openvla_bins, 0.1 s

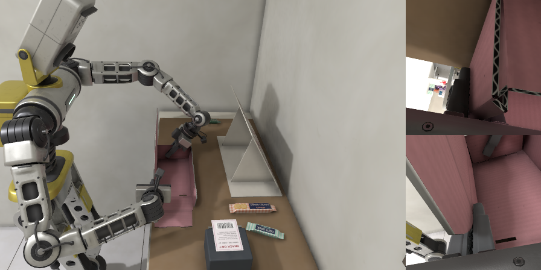R -169 168 1118, -11 -21 97, 99 3 12, 3. L -143 75 1318, -65 67 35, 8 52 -85, 10. Base. Camera 808, 6 -85 -52

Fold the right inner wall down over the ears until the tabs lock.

128 128 128 128 128 128 0 128 126 128 128 128 128 21 128 128 128
